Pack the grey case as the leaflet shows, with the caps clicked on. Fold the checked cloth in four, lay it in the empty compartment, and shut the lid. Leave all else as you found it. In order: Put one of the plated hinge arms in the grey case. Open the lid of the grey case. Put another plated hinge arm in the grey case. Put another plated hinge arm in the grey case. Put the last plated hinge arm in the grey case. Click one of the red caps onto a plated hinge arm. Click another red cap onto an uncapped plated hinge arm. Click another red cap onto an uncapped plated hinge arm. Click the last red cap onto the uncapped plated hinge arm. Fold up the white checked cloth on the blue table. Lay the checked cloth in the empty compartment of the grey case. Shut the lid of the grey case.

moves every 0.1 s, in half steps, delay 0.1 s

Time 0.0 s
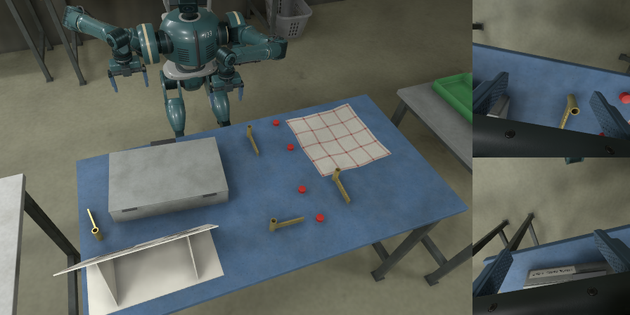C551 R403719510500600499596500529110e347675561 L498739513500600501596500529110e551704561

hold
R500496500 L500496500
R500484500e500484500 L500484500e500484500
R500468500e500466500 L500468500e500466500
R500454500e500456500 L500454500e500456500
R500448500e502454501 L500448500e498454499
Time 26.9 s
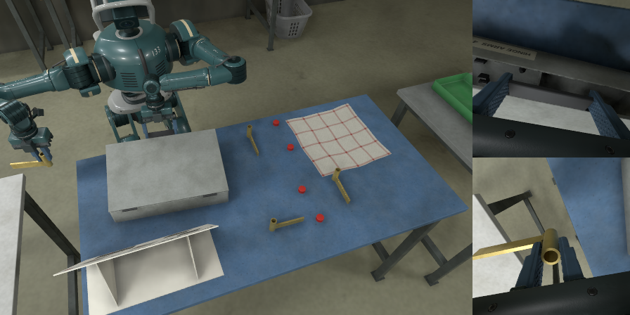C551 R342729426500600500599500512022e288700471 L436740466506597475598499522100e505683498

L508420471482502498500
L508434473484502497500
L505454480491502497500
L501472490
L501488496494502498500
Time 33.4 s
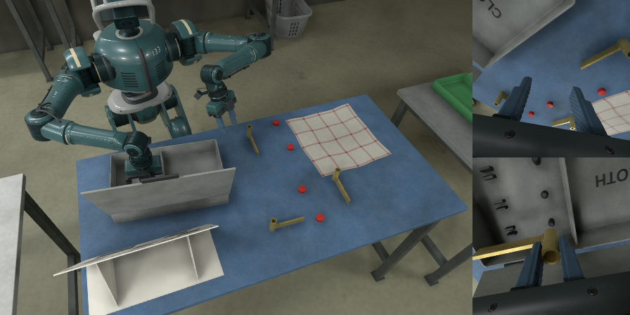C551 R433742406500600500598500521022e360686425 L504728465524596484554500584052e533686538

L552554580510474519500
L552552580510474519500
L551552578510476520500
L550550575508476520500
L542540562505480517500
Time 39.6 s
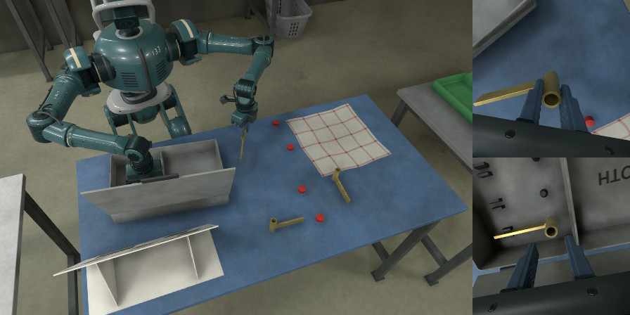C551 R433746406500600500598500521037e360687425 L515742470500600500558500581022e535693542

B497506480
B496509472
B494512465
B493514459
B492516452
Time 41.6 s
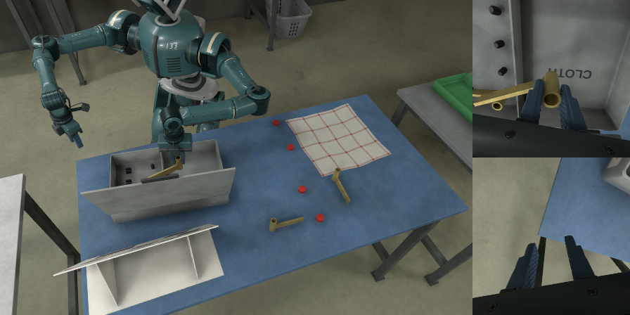C551 R351745463500600500573500431037e325687534 L451742433500600500600500498022e521693458

B490522436
B491520441
B492517447
B493515454
B494513461
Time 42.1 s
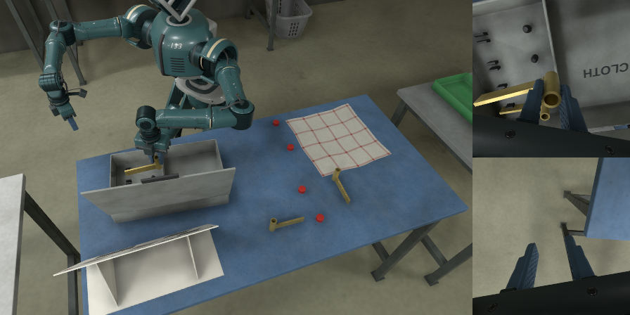C551 R343746485500600500556500417037e333687560 L434742434500600500597500477022e508693443

B495511468
B496508475
B497505483
B498503491
hold
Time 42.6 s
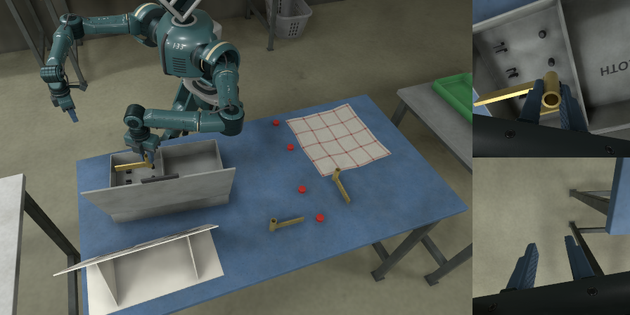C551 R341745494500600500549500413037e337687569 L427742435500600500595500468022e502693438

hold
hold
hold
L502526501
L502552501499498502500
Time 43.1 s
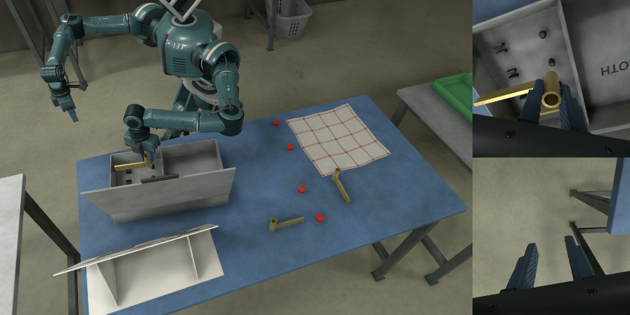C551 R341745494500600500549500413037e337687569 L427744435500600500595500469022e502694438

L502558501
L501548503500498500500
L501540503
L500532500
L500530500
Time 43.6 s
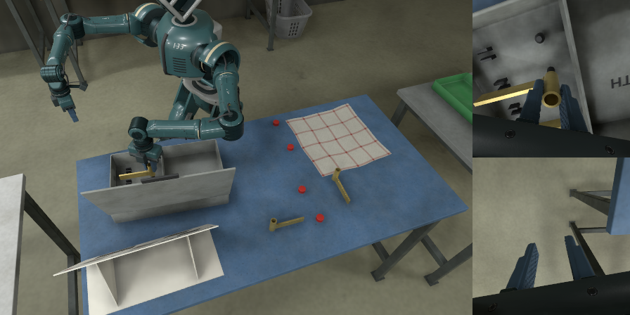C551 R341745494500600500549500413037e338687569 L428758435500600500595500470022e502699438

L498530499
L500530500
L500528500
L500516500
hold
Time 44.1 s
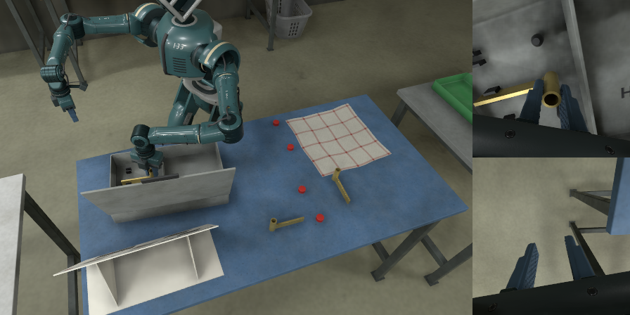C551 R341745494500600500549500413037e338687569 L427765435500600499595500470022e502702438

hold
L499504502502500501515
hold
L500502500
hold
L500488500
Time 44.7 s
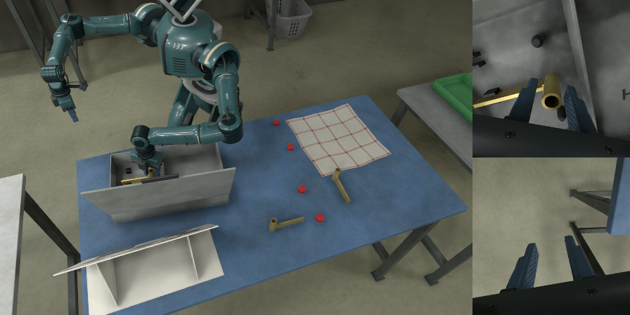C551 R341745494500600500549500413037e338687569 L427765435500600500595500470037e502702438

L500466500
L504442499
L511422500500498500500
L529424496500494500515
L554442492500488500500
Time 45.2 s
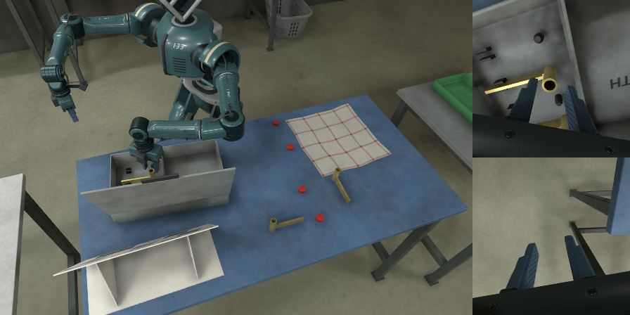C551 R341745494500600500549500413037e338687569 L429751435499600500596500471038e506696438

L576462489500482500500e573482515
L592478486500480500500
L601486485501478498500
L603490486501478498500
L605488484500478500500
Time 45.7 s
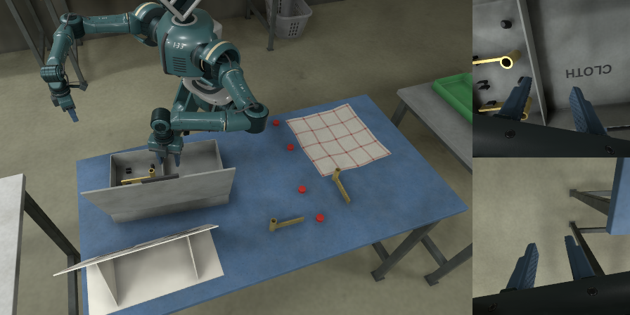C551 R341746494500600500549500413037e337687569 L453743432500600500599500489052e529694446

L603486484500478500500
L603486484501476498500
L603488486501476498500
L603488486501478498500
L603488484501478498500e559510559
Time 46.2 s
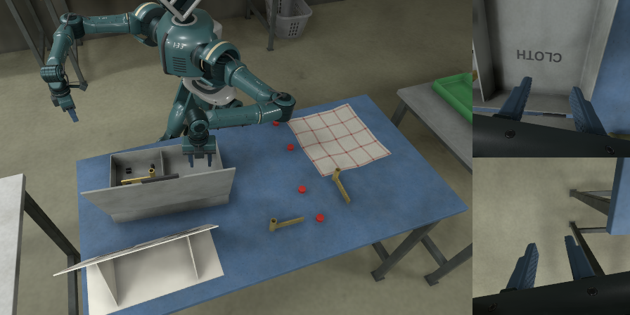C551 R341746494500600500549500413037e337687569 L482739428500600499599500511052e551695462

L600490481500478500500e546514555
L595492477500478500500e537512551
L591494471500478500500e524508540
L587498465501476498500
L579504456501476498500
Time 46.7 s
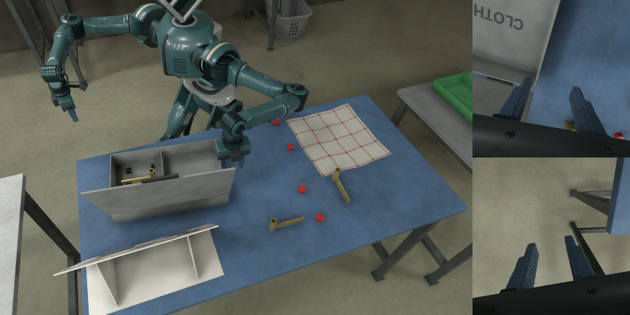C551 R341745494500600500549500413037e338687569 L509737421499600500595501532052e560698474

L573508450500478500500
L569512444500478500500
L565516438499478497500
L556520431499478497500
L549522422498476499500
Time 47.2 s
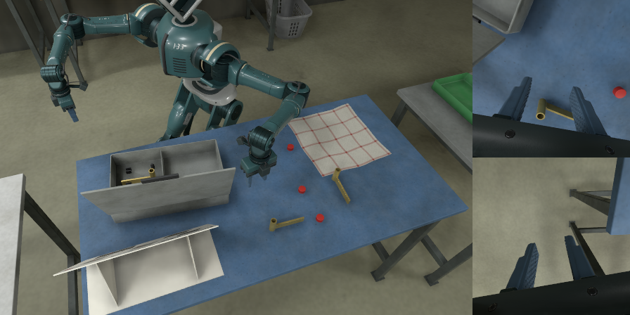C551 R341745494500600500549500413037e338688569 L528740406500600500585500552052e559697472

L545526416498476499500
L540532412498478499500
L531530420499482497500
L520522437499486497500
L512514462498490499500
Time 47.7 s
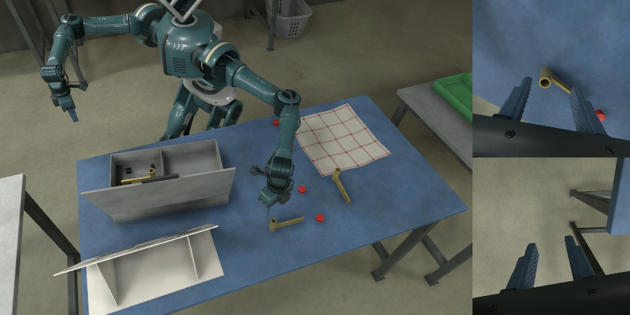C551 R341745494500600500549500413037e338687569 L539747385500600501573500568052e547697458

L504506482
hold
hold
hold
L499510502500500500492
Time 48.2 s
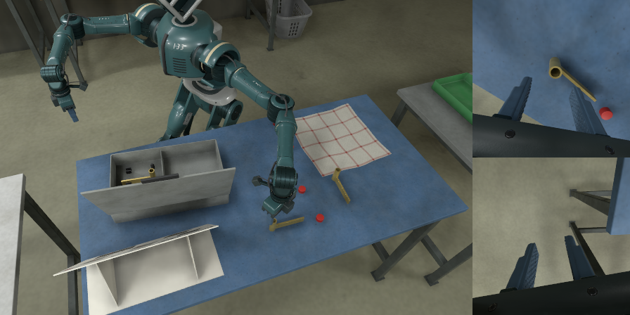C551 R341745494500600500549500413037e338687569 L540749381500600500571500570052e545697456

L500522506500498500500
L499538508
L499548510500496500500
L500546506
L501542503
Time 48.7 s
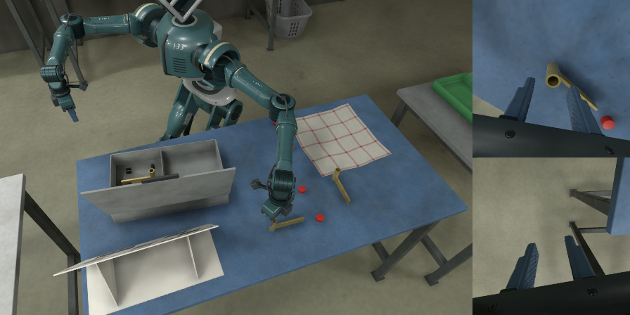C551 R341745494500600500549500413037e338687569 L540758383500600500569500572044e547698458

L500540500
L499536502
L500520500
hold
hold
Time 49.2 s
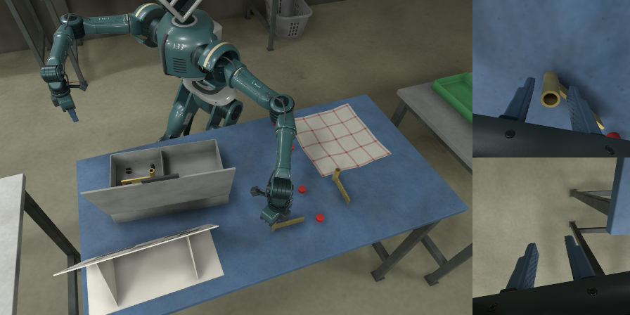C551 R341745494500600500549500413037e338687569 L540766383500600500569500572044e546698457

L500500500500500500460
L500500500500500500460
L500500500500500500460
hold
hold
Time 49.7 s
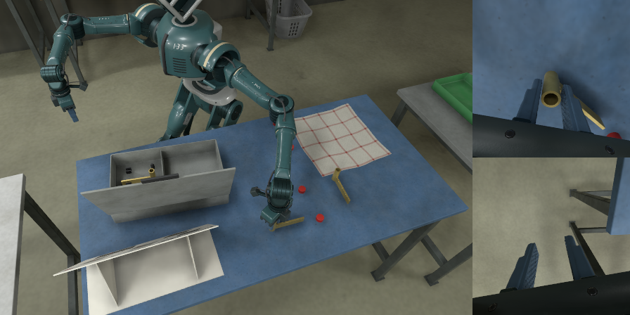C551 R341745494500600500549500413037e338687569 L540766383500600500569500572022e546698457

hold
hold
hold
L500476500
L499450502
L496426505500498500500
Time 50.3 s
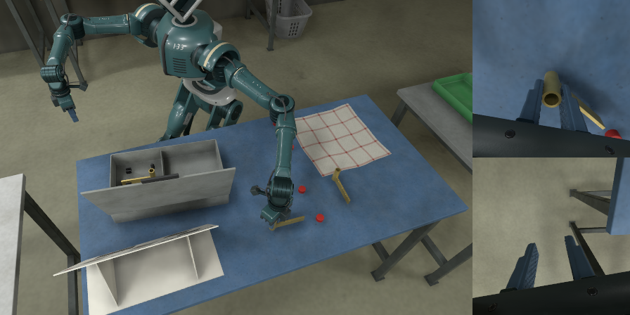C551 R341745494500600500549500413037e338688569 L540761383500600500569500572022e547698458

L495412509500492500500
L490420522500484500500
L485442537500474500500
L477464553502462501500
L468482565502452501500
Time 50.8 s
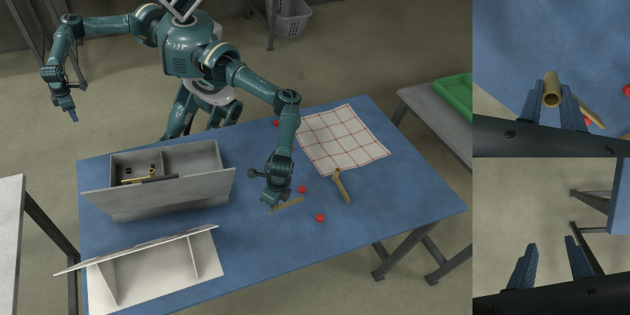C551 R341745494500600500549500413037e338687569 L537743391500600500553500585022e553696464

L463494574502446501500
L462498576502444501500e536500549
L460500571502444501500e526504539
L453500566502444501500e519502530
L448500556502444501500e512502519
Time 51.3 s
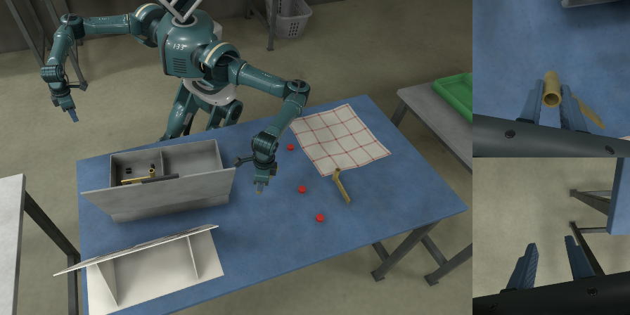C551 R341745494500600500549500413037e338688569 L526742411500600500503500600022e561695476

L443500548501444503500
L436500537501444503500
L430500530502444501500
L424500522502444501500
L421500512502444501500
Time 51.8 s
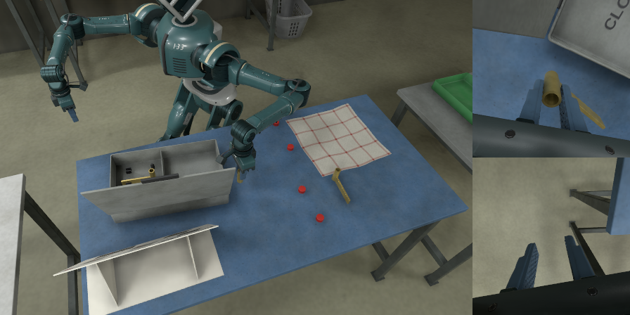C551 R341745494500600500549500413037e338688569 L508742420500600500451500587022e560695474

L420498505502442501500
L416498502502442501500
L413500501500444500500
L413500499500444500500
L415498499502444501500
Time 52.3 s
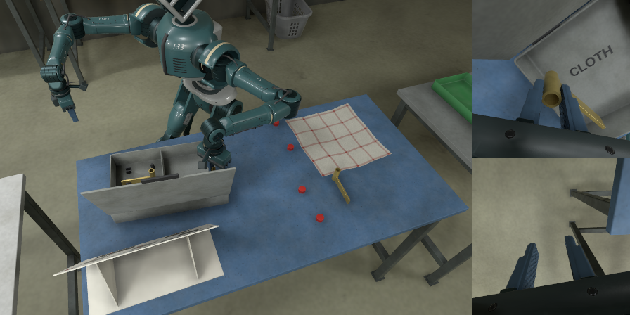C551 R341745494500600500549500413037e338687569 L484742421501600500413501549022e548696459

L415498501501444503500
L415498501499444502500
Re500502500 L415498501500442500500e434498458
L415498499502442501500
L415496499501444503500
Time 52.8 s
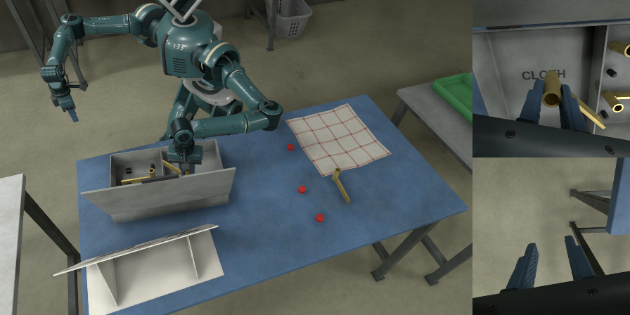C551 R341745494500600500549500413037e338688569 L460742420500600500400500496022e530697446

L416500502500444500500
L416500502500444500500
L415498501501444503500
L417498500501446503500
L432498499499456502500
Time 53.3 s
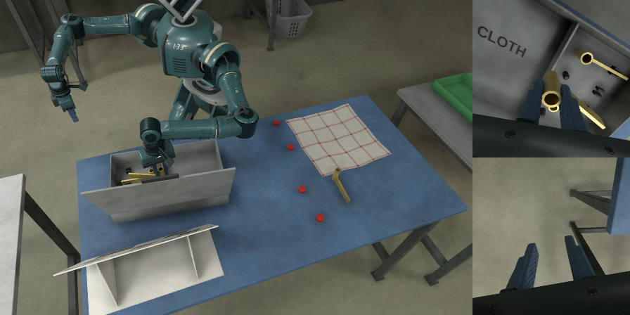C551 R341745494500600500549500413037e338688569 L437742420500600501416501446022e509697439

L451498500499468502500
L477498500499482502500
L494498500
L500498500
hold
L500502500
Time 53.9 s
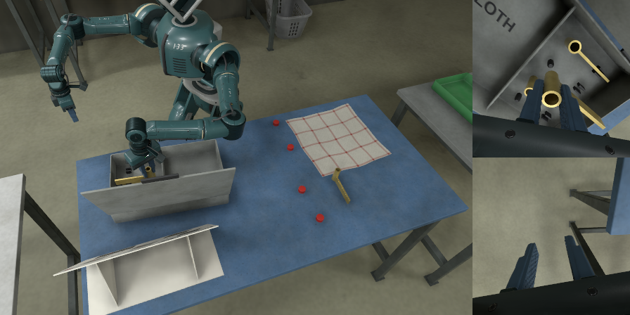C551 R341745494500600500549500413037e338688569 L431742420500600500425500433022e503697438

L499526502
L501550503
L501554503
L499548502
L499540502
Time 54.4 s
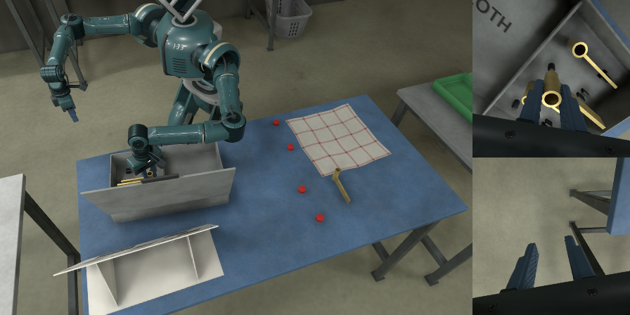C551 R341745494500600500549500413037e338688569 L431752421500600500425500434022e503702438

L499532502
L500530500e502504501
L500530500
L500528500
L500528500
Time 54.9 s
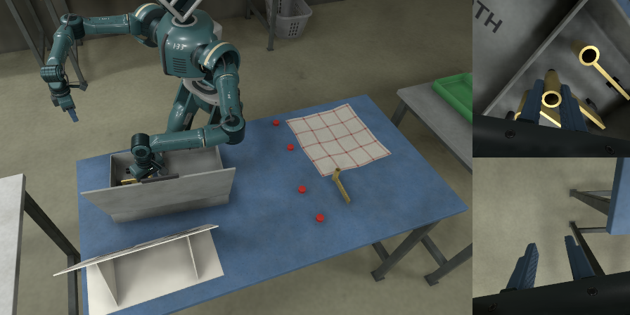C551 R341745494500600500549500413037e337688569 L430762421500600500425500434022e503704438

L500518500
hold
hold
L500502500500500500515
hold
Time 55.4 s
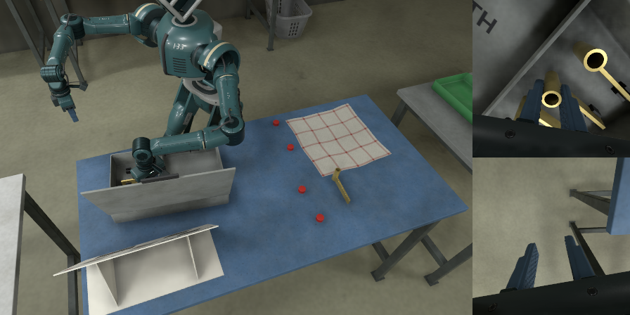C551 R341745494500600500549500413037e337688569 L430765421500600500425500433022e503705438

hold
hold
L502488501
L502468501
L502444501
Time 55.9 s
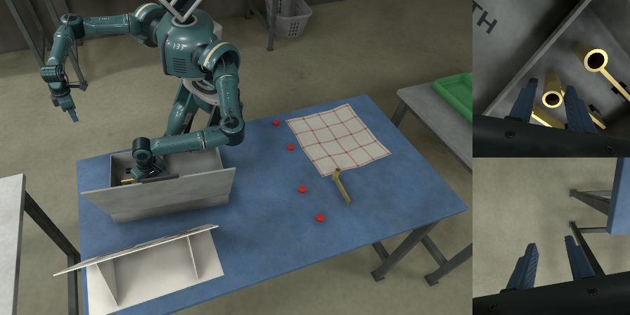C551 R341745494500600500549500413037e337688569 L431763421500600500425500433037e504704438

L508424503
L525428507500498500515
L548448513
L572472519501498498500
L589488523501496498500
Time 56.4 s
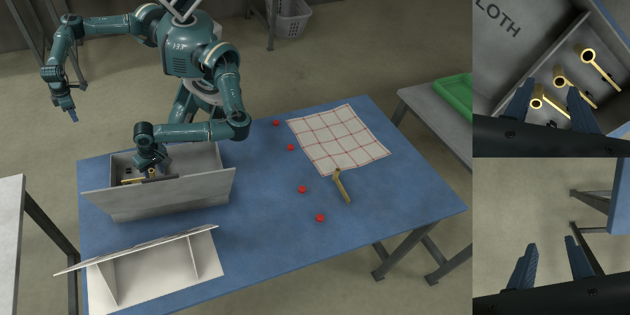C551 R341745494500600500549500413037e337688569 L438747423500600500426499433052e514699440

L599498527500494500500
L601500527
L599500525503496499500
L598502522503496499500
L596502515500496500500
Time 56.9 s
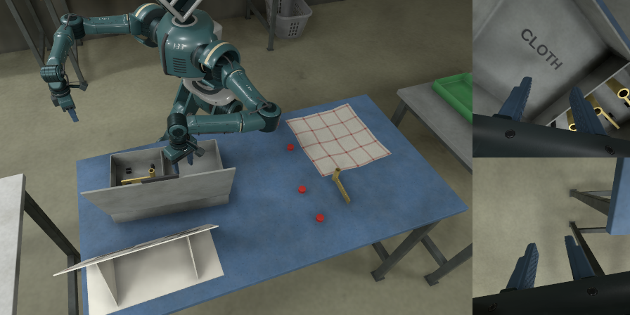C551 R341745494500600500549500413037e337688569 L465746430500600500429500429052e540697452

L595502508500496500500
L594502499503496499500
L591502490501496498500
L590502481500494500500e548498557
L590502475500494500500e538500554
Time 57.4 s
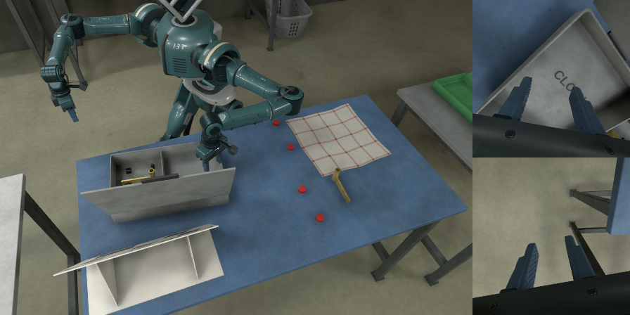C551 R341745494500600500549500413037e337688569 L491746431500600500432500427052e558695470

L588502468501496498500e531500545
L584504460501496498500
L582504449500496500500
L582504442498496499500
L580502437499496497500
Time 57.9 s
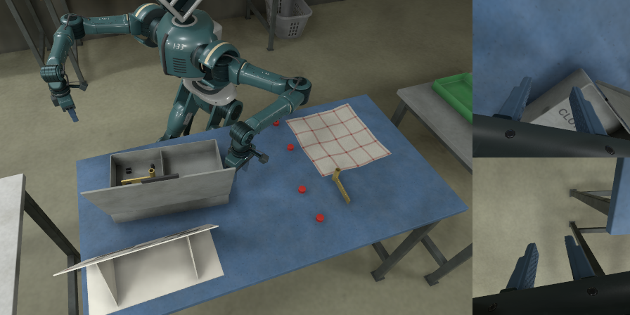C551 R341745494500600500549500413037e337688569 L515747420499600501435500424052e563694478

L579502435499494497500
L577504434e490510480
L577504434498496499500
L568504441500496500500
L552502455
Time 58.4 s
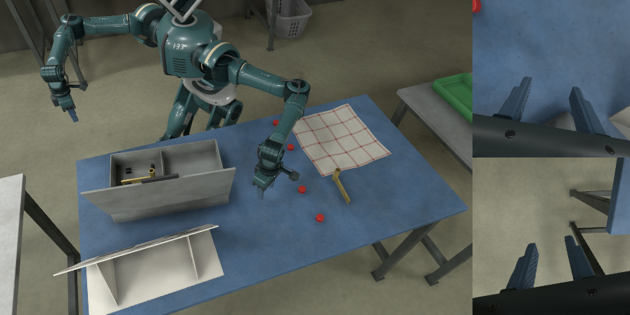C551 R341745494500600500549500413037e337688569 L537748402499600501439500421052e559695473

L529500472499498497500
L511500487
L501500498
hold
L500500500
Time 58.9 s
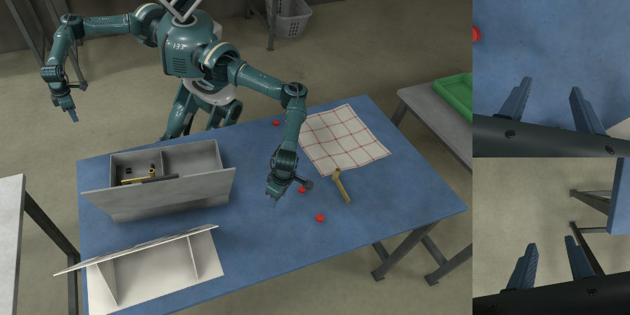C551 R341745494500600500549500413037e337688569 L543748397500600500439501420052e558695470

B500501504
B498503516
B495505533
L502502501499500502500 B493507548
B492509559
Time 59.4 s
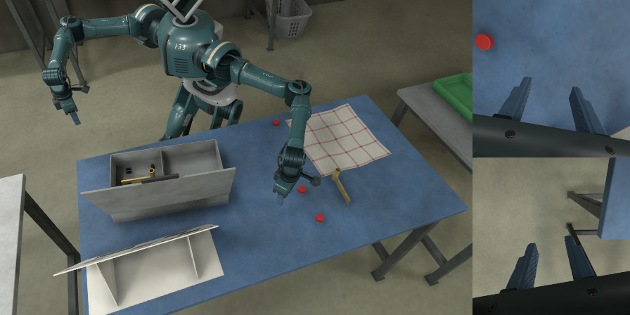C551 R348746486501600500555500416037e340688558 L556748403500600500445501416052e569695480

B492509564
B492509564
B492509561
B493508551
B495506538
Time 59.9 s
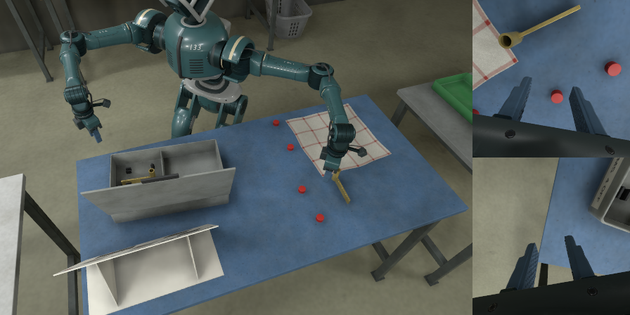C551 R376745462500600500573500432037e351688530 L598748431500600500467500406052e592695507

L498498499 B497503521
hold
hold
hold
hold
